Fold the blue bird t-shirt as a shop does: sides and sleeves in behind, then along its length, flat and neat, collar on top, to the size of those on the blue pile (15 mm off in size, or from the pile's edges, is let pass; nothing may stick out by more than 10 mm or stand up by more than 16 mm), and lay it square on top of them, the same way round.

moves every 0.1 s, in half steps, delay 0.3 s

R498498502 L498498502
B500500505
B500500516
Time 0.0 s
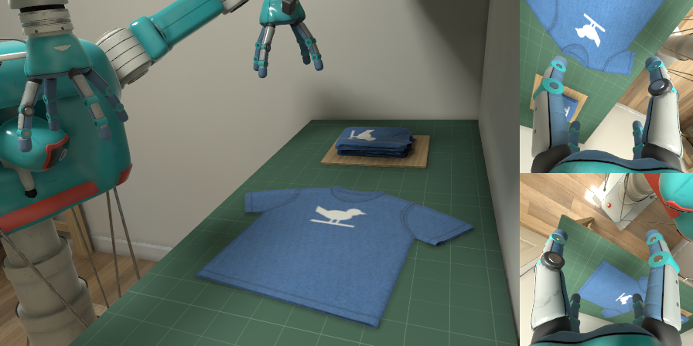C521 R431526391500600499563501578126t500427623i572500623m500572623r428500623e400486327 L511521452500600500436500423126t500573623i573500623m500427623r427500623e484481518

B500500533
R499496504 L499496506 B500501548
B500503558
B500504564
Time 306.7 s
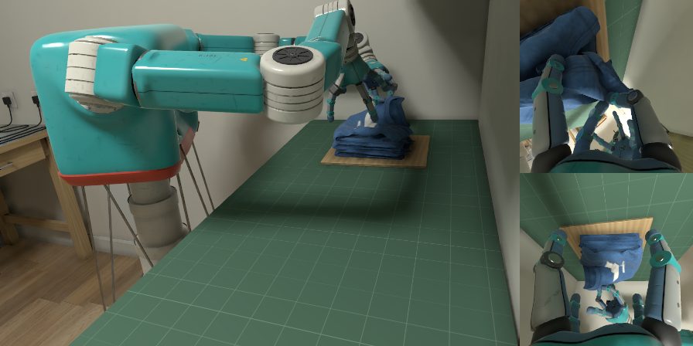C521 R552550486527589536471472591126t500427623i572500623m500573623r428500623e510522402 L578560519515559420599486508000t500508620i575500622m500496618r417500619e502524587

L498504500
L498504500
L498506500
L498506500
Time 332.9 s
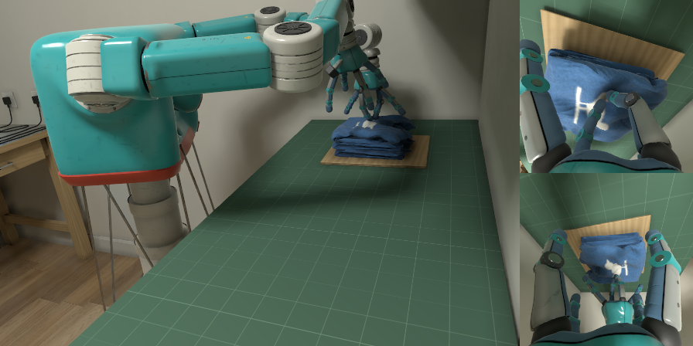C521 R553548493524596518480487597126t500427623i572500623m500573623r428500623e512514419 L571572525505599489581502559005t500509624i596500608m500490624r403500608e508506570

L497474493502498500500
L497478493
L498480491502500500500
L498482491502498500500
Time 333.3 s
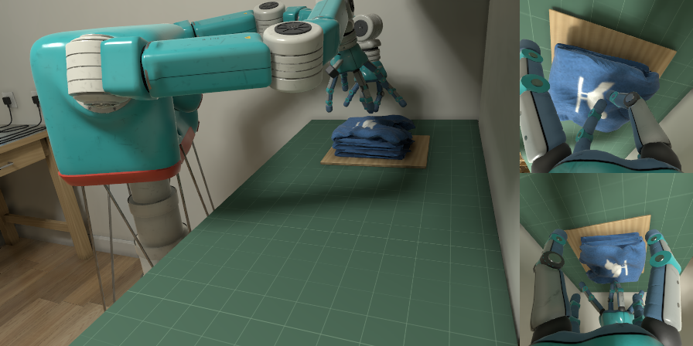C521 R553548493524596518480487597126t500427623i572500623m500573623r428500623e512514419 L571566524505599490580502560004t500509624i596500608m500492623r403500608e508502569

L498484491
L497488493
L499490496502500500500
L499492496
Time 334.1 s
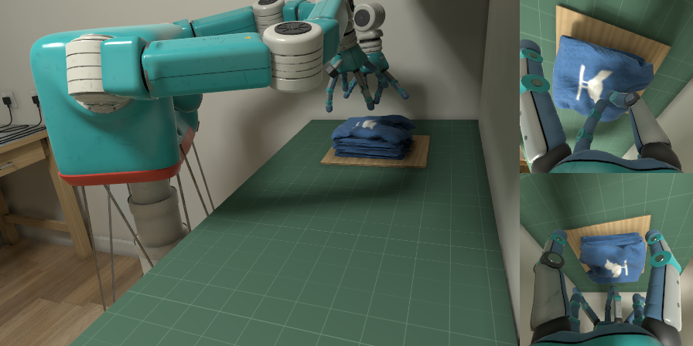C521 R553548493524596518480487597126t500427623i572500623m500573623r428500623e512514419 L571560521504600493579501561004t500509624i596500608m500492623r403500608e508500565

R498498498 L497498495
R497498495502498498500 L496498489500498500500
R497498493505498497500 L495496485
R498500491505498497500 L495498485
R495500493507498497500 L493500484500498500500
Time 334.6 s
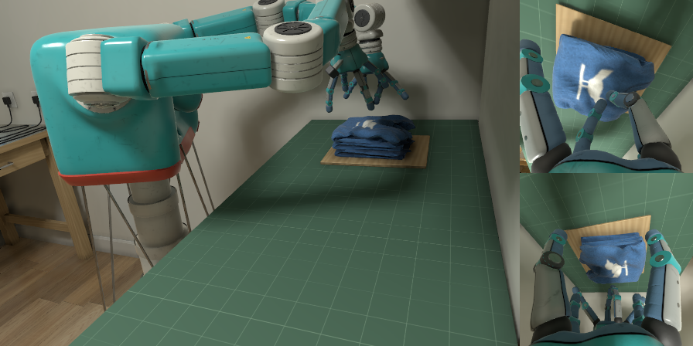C521 R553548493524596518480487597126t500427623i572500623m500573623r428500623e512514419 L571561520504600493579501561004t500509624i596500608m500492623r403500608e508500565

R496500491507498497500 L494502482
R496500489507496497500 L496504483500498498500
R496500489507496497500 L497506485500498498500
R496500489507498497500 L497508487500498500500
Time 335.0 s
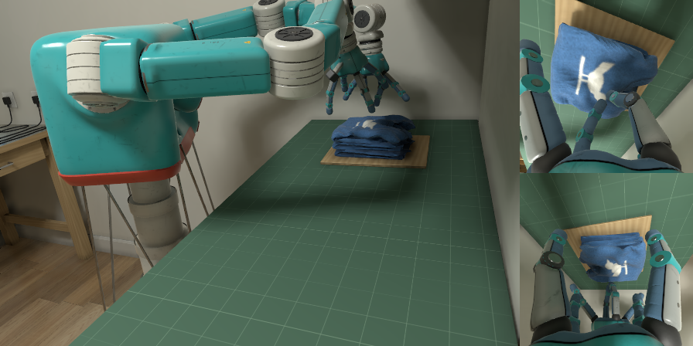C521 R553548491525594522478483596126t500427623i572500623m500573623r428500623e512515415 L570561517504600493578501562004t500509624i596500608m500492623r403500608e509500563

R496502491507498497500 L494510488500498500500
R496502489507496497500 L496512491500498500500
R496500491507496497500 L497512493500498500500
R496500491507498497500 L497512495
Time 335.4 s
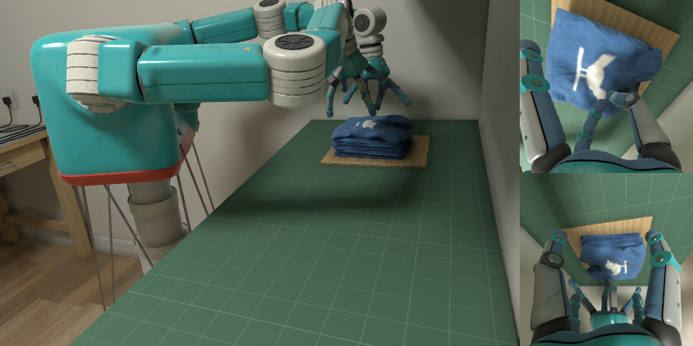C521 R552549489526592528476478595126t500427623i572500623m500573623r428500623e511518409 L569563513504600493577501564004t500509624i596500608m500492623r403500608e509501560

R496500491507498497500 L497514497500498498500
R497500493 L497512497
R497500493502498498500 L498510500500498500500
R497498497502498498500 L498506500
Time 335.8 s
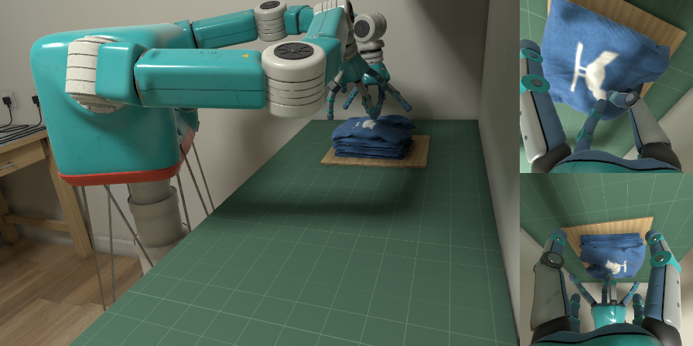C521 R552550487527590533473474593126t500427623i572500623m500573623r428500623e510520405 L569567512505600493576501565004t500509624i596500608m500492623r403500608e509503559

hold
R498496500
hold
hold
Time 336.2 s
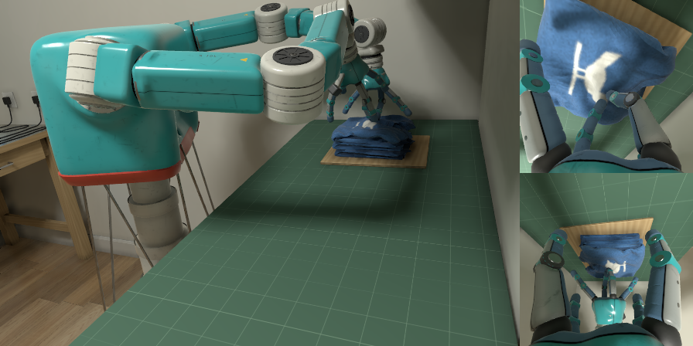C521 R552550486528589536472472592126t500427623i572500623m500573623r428500623e510522402 L569569512505600494575501566004t500509624i596500608m500492623r403500608e509504559

L498500500
L498504500
L498508500
L500508500
L500510500
L498510500
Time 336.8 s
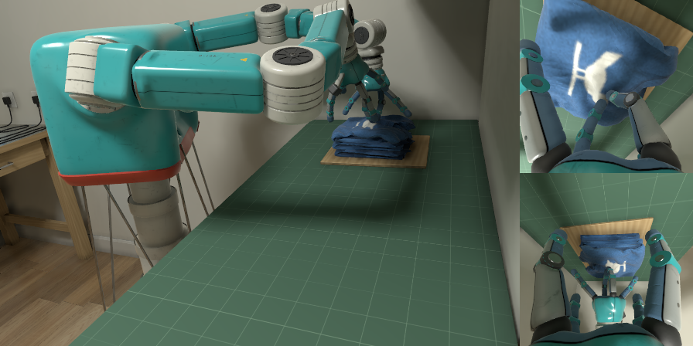C521 R552550486528589536472472592126t500427623i572500623m500573623r428500623e510522402 L569570512505600493575501566004t500509624i596500608m500492623r403500608e509504559

L498508502
L498508502
L498508500
L498508500502500500500
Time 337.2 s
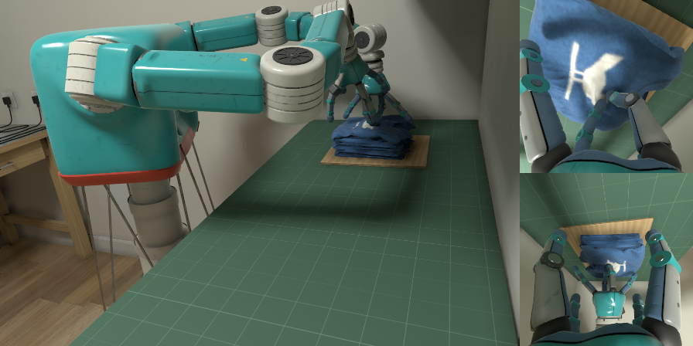C521 R552550486528589536472472592126t500427623i572500623m500573623r428500623e510522402 L569573511505600493575501566004t500509624i596500608m500492623r403500608e509506558

L498508500
L498508500
L498504500t500499499
hold
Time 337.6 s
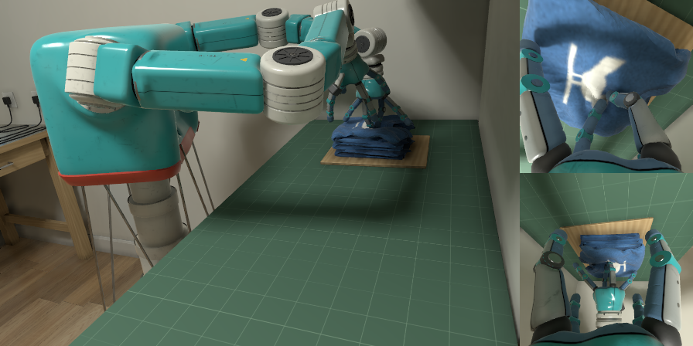C521 R552550486528589536472472592126t500427623i572500623m500573623r428500623e510522402 L569575512505600494575500566004t500509624i596500608m500492623r403500608e509507558

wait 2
L500490500498500498500
L500482502497502497500m500500501
L499476504497502497500
L501474504497500497500
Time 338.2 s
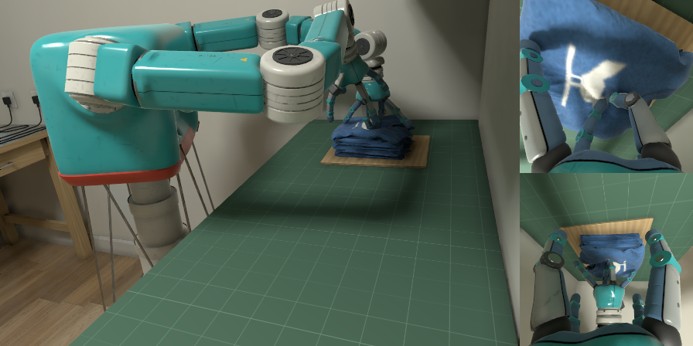C521 R552550486528589536472472592126t500427623i572500623m500573623r428500623e510522402 L569576512505600494575500566002t500508623i596500608m500492623r403500608e510508557

L503474505495502497500
L505476507495502497500m500500499
L506476512495502497500
L506476512495502497500
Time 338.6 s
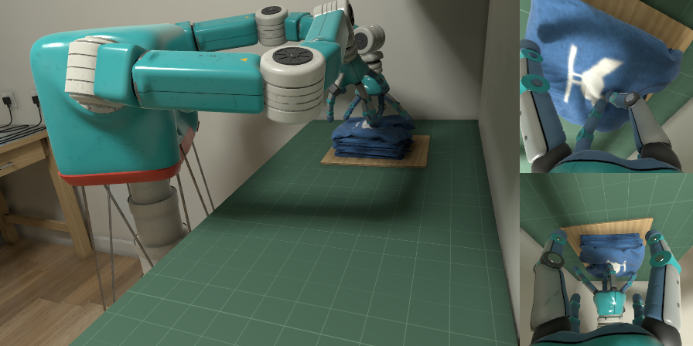C521 R552550486528589536472472592126t500427623i572500623m500573623r428500623e510522402 L569572512507599492576500565003t500508623i596500608m500491624r403500608e509506560

L509478512495502497500
L511482513495502497500
L512484517495502497500
L512486517495502497500
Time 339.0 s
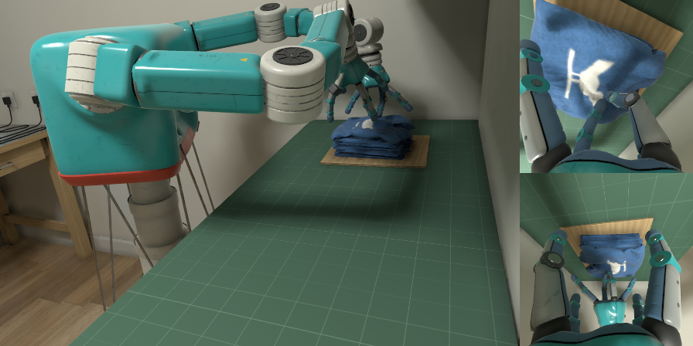C521 R552550486528589536472472592126t500427623i572500623m500573623r428500623e510522402 L571568514509599487577501564002t500508623i596500608m500492623r403500608e509503564

L514490518495502497500
L514494518495502495500
L516496518495500495500
L516498520495500497500
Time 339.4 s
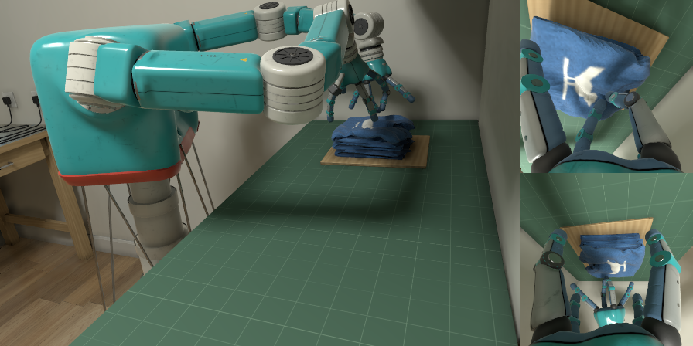C521 R552550486528589536472472592126t500427623i572500623m500573623r428500623e510522402 L574565517511598483578502563003t500508623i596500608m500492623r403500608e509503567

L516500518495502497500
L517500516495502497500
L513502515
L511502513498500498500
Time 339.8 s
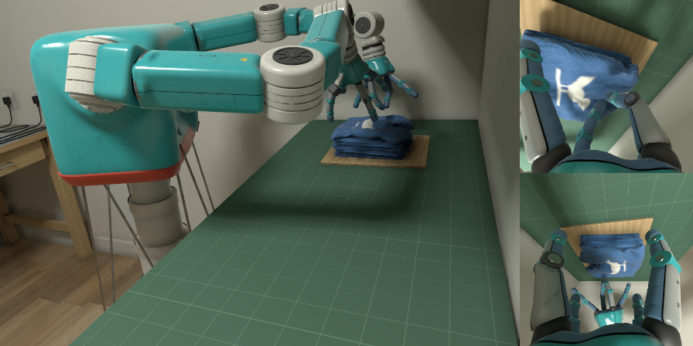C521 R552550486528589536472472592126t500427623i572500623m500573623r428500623e510522402 L578564521514597479579502562003t500508623i596500608m500492623r403500608e508504569

hold
L500496502498500500500
hold
hold
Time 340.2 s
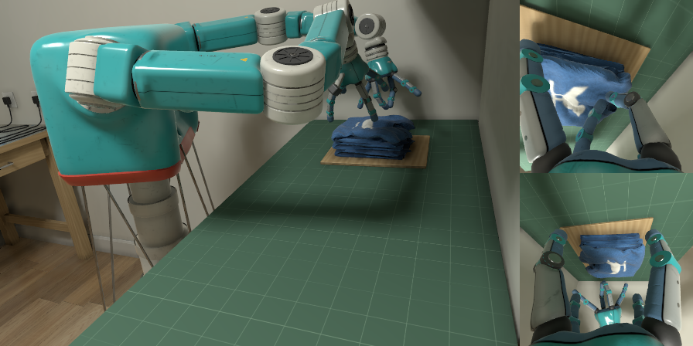C521 R552550486528589536472472592126t500427623i572500623m500573623r428500623e510522402 L582565525516596477579502561003t500508623i596500608m500492623r403500608e508506569

L504500499
L511502498
L513502497498502498500
L513504497
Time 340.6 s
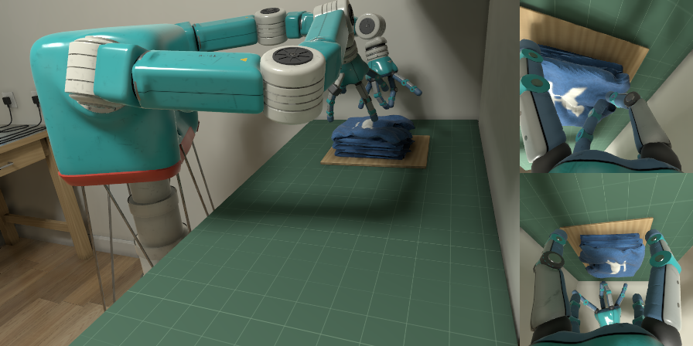C521 R552550486528589536472472592126t500427623i572500623m500573623r428500623e510522402 L582565525516596476579503561003t500508623i596500608m500492623r403500608e508507569

L511508498498500498500
L507510497498500498500
L504510499498500498500
L500508500
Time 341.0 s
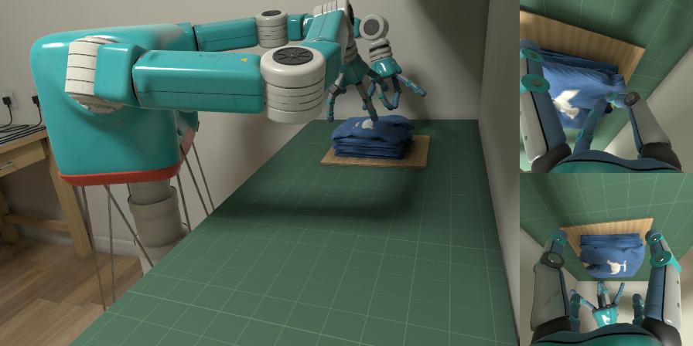C521 R552550486528589536472472592126t500427623i572500623m500573623r428500623e510522402 L585567525516595475580502560003t500508623i596500608m500492623r403500608e509509565

hold
hold
hold
hold
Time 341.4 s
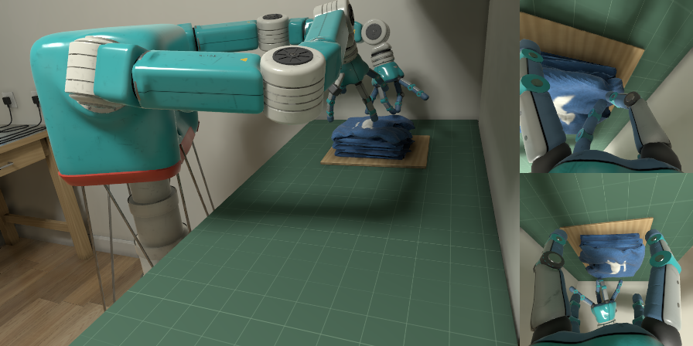C521 R552550486528589536472472592126t500427623i572500623m500573623r428500623e510522402 L586569524517595474580502561003t500508623i596500608m500492623r403500608e509511563

L498500500
L498504498498500500500
L498508498
L498508500
L498508500
L498508498
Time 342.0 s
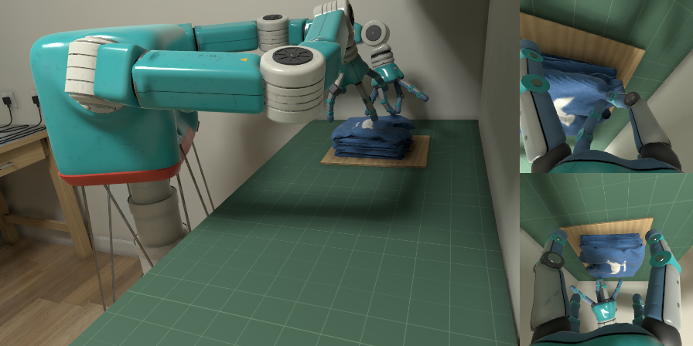C521 R552550486528589536472472592126t500427623i572500623m500573623r428500623e510522402 L586570524518595473580502561003t500508623i596500608m500492623r403500608e509511563

L498508498
L498508500
L498508500
L498508498
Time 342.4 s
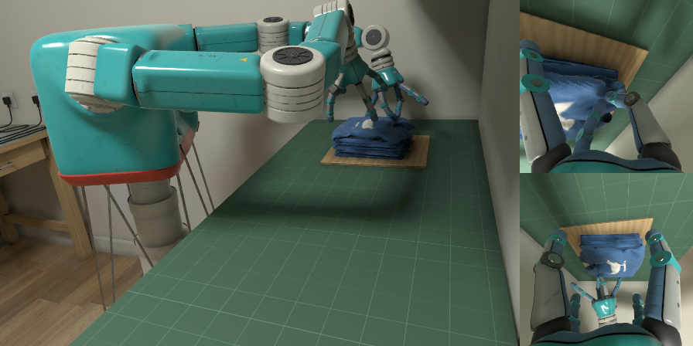C521 R552550486528589536472472592126t500427623i572500623m500573623r428500623e510522402 L586573524518595473580503561003t500508623i596500608m500492623r403500608e509513563

L497508497
L497508497
L498508500
L498506500t500501501
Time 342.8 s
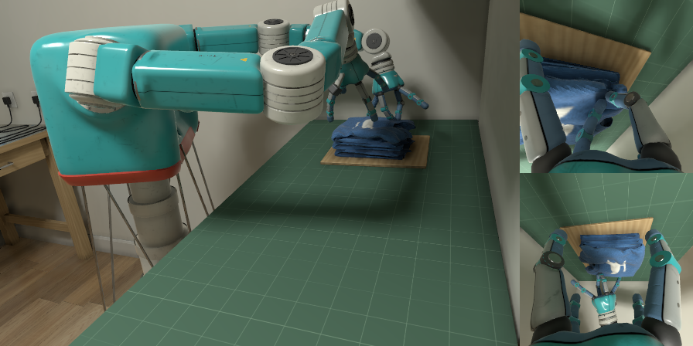C521 R552550486528589536472472592126t500427623i572500623m500573623r428500623e510522402 L587575523518595473579502561003t500508623i596500608m500492623r403500608e509514562

hold
Lm500500501
hold
Lt500502501
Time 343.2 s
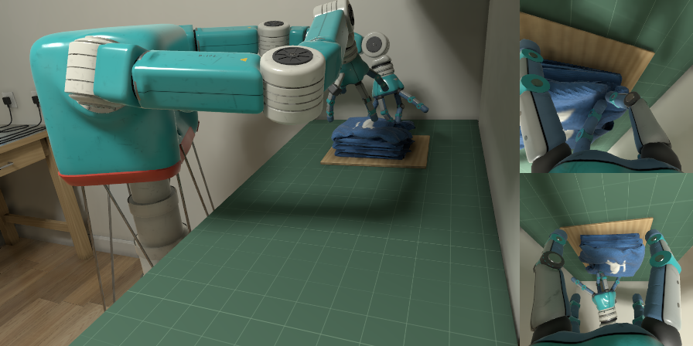C521 R551550486528589536472472592126t500427623i572500623m500573623r428500623e510522402 L586577523518595473580502561002t500507623i596500608m500492623r403500608e509515562

L498494500
L498488500500502502500
L498482500502504502500
L498478500502504502500
L496476501502504502500
L495474503502504502500t500501500m500499500
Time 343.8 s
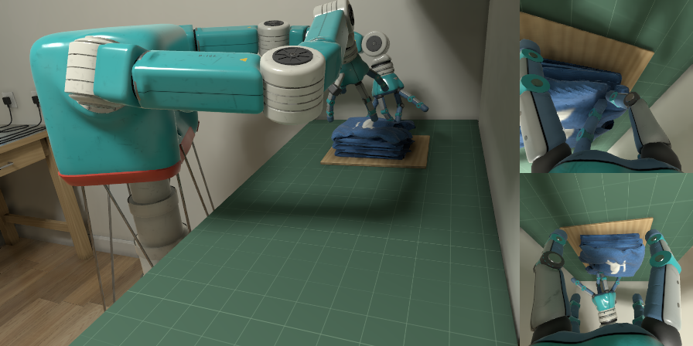C521 R552550486528589536472472592126t500427623i572500623m500573623r428500623e510522402 L586576523517595473580503560003t500508623i596500608m500492623r403500608e509515561

L495472503503504503500t500509500m500490500
L493472503503504505500t500517500m500482500
L491472502503504505500t500524500m500475500
L491474504503506505500t500526499m500472500
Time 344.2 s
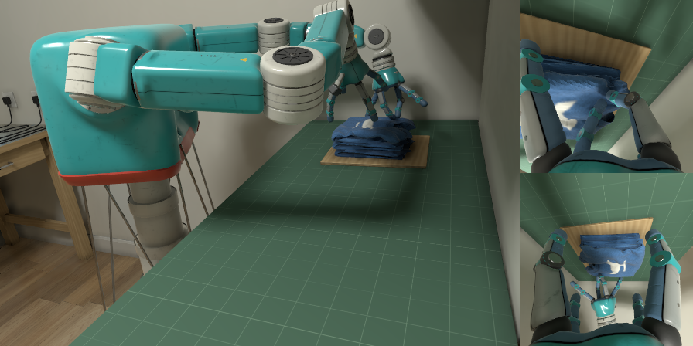C521 R552550486528589536472472592126t500427623i572500623m500573623r428500623e510522402 L586572524514595474582504558004t500509624i596500608m500492624r403500608e509513560

L490474508503506505500t500527499m500470500
L488476508503506505500t500519499
L486476509503504503500
L484476509503504503500
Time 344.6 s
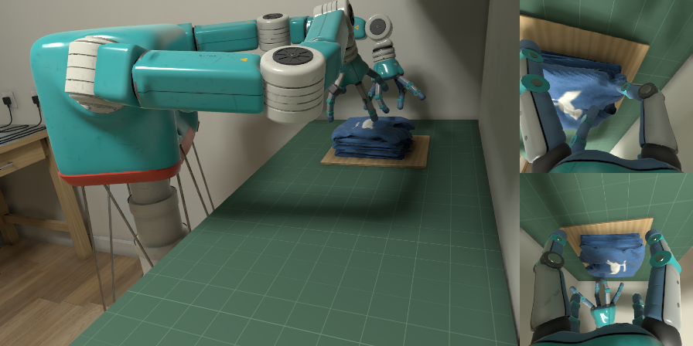C521 R552550486528589536472472592126t500427623i572500623m500573623r428500623e510522402 L585567524511596475583505555040t500528624i596500608m500474624r403500608e510510557

L485478511503506505500t500502500
L483482511503506505500
L484484509503504505500
L483484511503504503500
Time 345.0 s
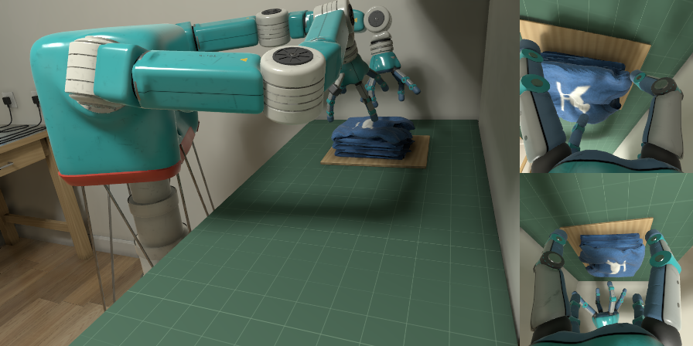C521 R552550486528589536472472592126t500427623i572500623m500573623r428500623e510522402 L582562526506597478585506552088t500551623i596500608m500449624r403500608e509507560

L483484511502504502500
L485486511502504502500
L486488509502504502500
L486490507502502502500
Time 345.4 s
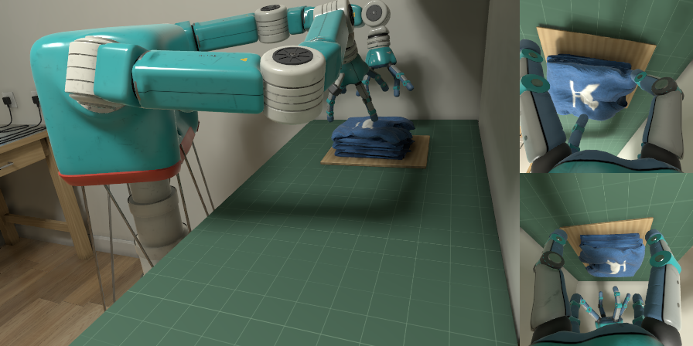C521 R552550486528589536472472592126t500427623i572500623m500573623r428500623e510522402 L579559528502598480587508548090t500552623i596500608m500449623r403500608e509504564

L489494504502502502500
L495496503
hold
hold
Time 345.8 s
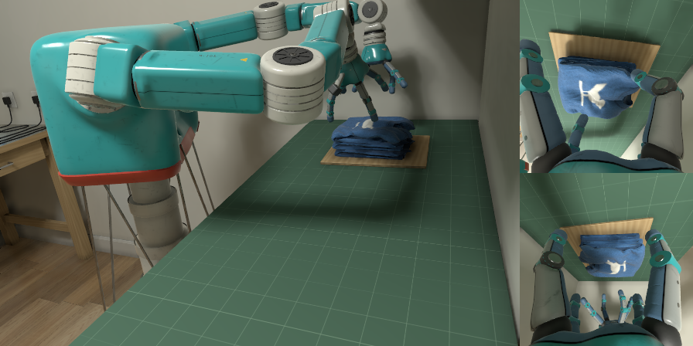C521 R552550486528589536472472592126t500427623i572500623m500573623r428500623e510522402 L576557531500598481588509546090t500552623i596500608m500449623r403500608e508502568

R499496504 L496494501500498498500t500501500m500498500
R499496506498502502500 L494490501503498497500t500510500m500490500
R498494508495502503500 L493486503503496497500t500518500m500482500
R500494508494502501500 L491486502505496495500t500516501m500481500
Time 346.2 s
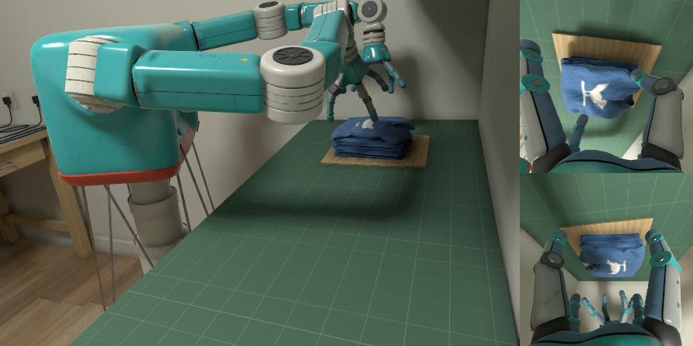C521 R552550486528589536472472592126t500427623i572500623m500573623r428500623e510522402 L575557531500598481588509546090t500552623i596500608m500449623r403500608e508502568

R500494508494502501500 L489486502505496495500m500487499
R498494508493504503500 L489484502505496495500t500505499
R500494510493504503500 L491482504506496493500t500503499e493474515
R500494510493502503500 L489482502506496493500e493476515
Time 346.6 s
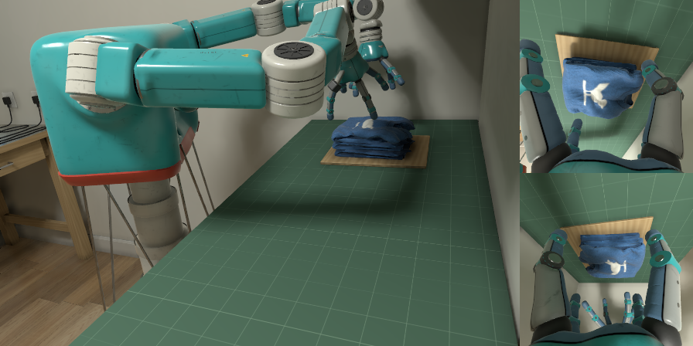C521 R552550487527591532473475593126t500427623i572500623m500573623r428500623e510520405 L574555531503599485587505548125t500569624i596500608m500430624r403500608e507500572

R500492510493502503500 L489482502506494493500
R500492510493504503500 L489482502506494493500
R500494510493504503500 L491482504505496495500
R500494510493502503500 L491482502505496495500
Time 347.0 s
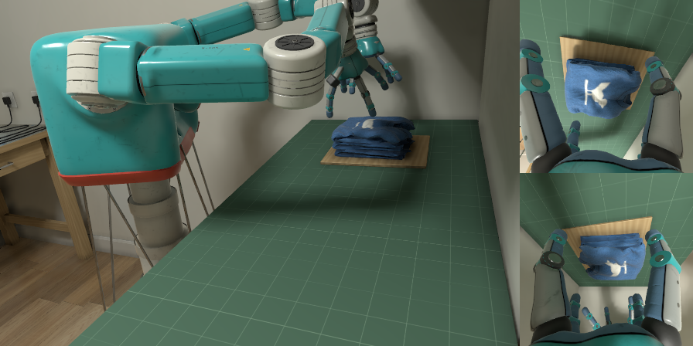C521 R552549489526593527476479595126t500427623i572500623m500573623r428500623e511518410 L572551532508599489586498551126t500573623i596500608m500428623r403500608e506495575

R500494508493502503500 L491484502505496495500
R500494508496502501500 L491486502505496495500
R500494508496502501500 L491488502505496495500
R501494506496502501500 L494488501
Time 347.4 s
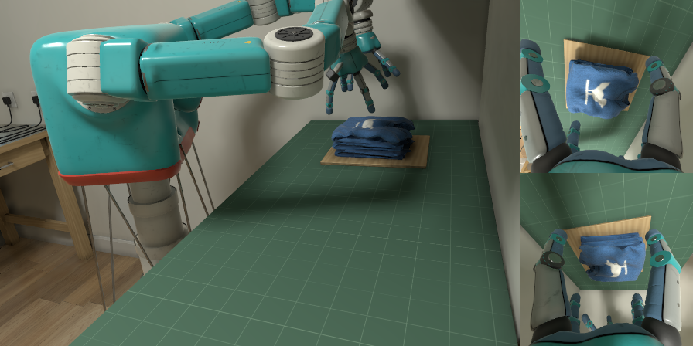C521 R553548491524595521479484596126t500427623i572500623m500573623r428500623e512515415 L571548533513599493584492554126t500573623i596500608m500427623r403500608e504492578

hold
hold
L498496500500500498500
hold
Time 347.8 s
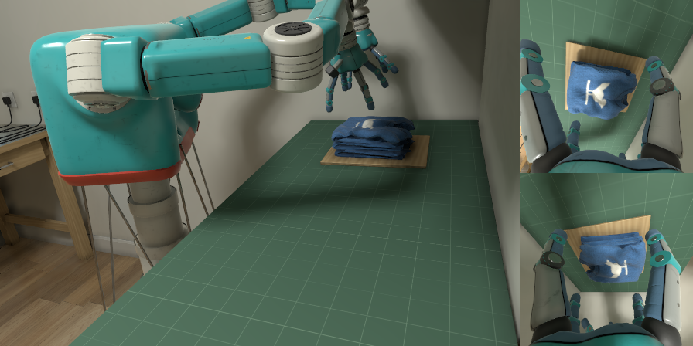C521 R553548493524596518480487597126t500427623i572500623m500573623r428500623e512514419 L570546533516599497582489556126t500573623i596500608m500427623r403500608e503489579

hold
R487496495 L491496502
R477494491 L485494505
R472490487 L480492508
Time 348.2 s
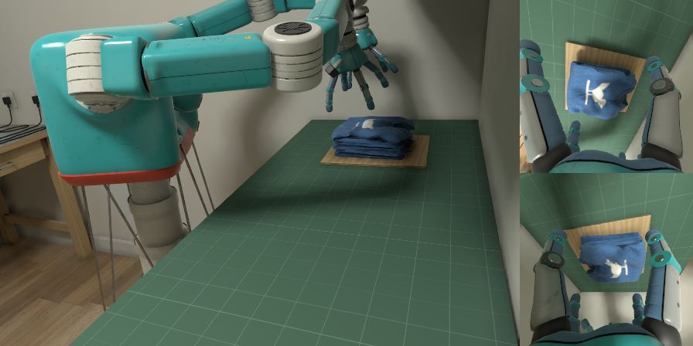C521 R553548493524596518480487597126t500427623i572500623m500573623r428500623e512514419 L570546533517599497582488556126t500573623i596500608m500427623r403500608e503489579

R466488486 L479490510
R463488483 L477490511
R461490483 L475488511
R459488482 L473488510
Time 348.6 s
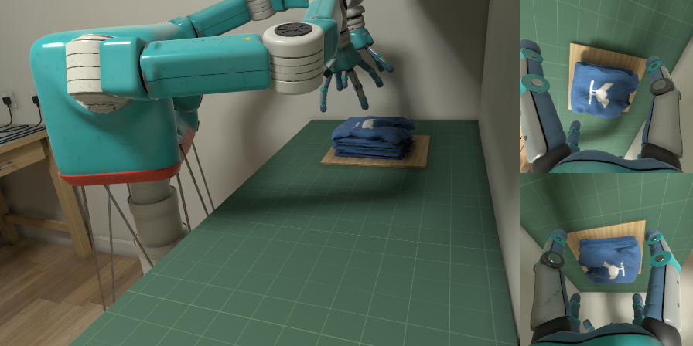C521 R548547491524595518480487597126t500427623i572500623m500573623r428500623e512514416 L567545534517599497582488556126t500573623i596500608m500427623r403500608e502488582

R457488480 L471488512
R455488480 L471488512
R455486480 L471488512
R455486480 L473490512500500502500
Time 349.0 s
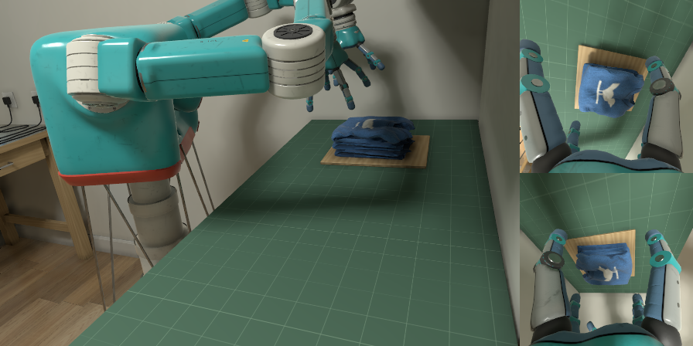C521 R540545487524595518480487597126t500427623i572500623m500573623r428500623e512514410 L562543537517599497582488556126t500573623i596500608m500427623r403500608e499486587

R455488482e497492479 L473490512
R459488482 L473490512
R459488482 L473488512
R463488483502500500500 L475488511
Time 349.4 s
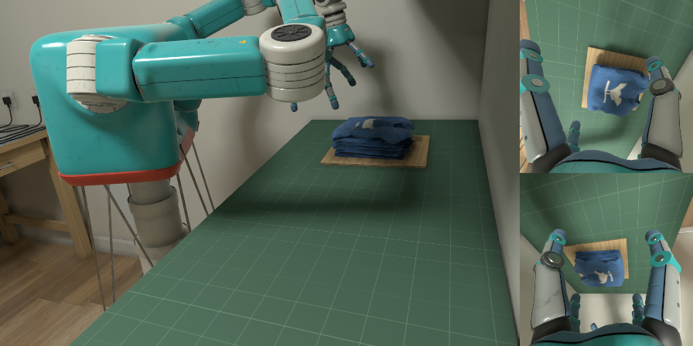C521 R530543482524595518480487597126t500427623i572500623m500573623r428500623e511514405 L556542540516599497582488556126t500573623i596500608m500427623r403500608e496484592

R467488484 L477490509
R470492487 L480492508
R476494490 L484492507
R485494493 L491494504
